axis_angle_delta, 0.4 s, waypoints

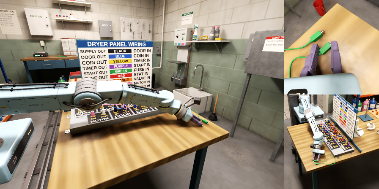R 914 -199 16, 70 -50 -51, -58 -81 -1, 27. Base. Camera 445 -574 358, 40 85 -35, 91 -42 1

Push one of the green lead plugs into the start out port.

position: 0.0 0.0 3.4; gripper: 0.0
base: 0.0 0.0 0.0
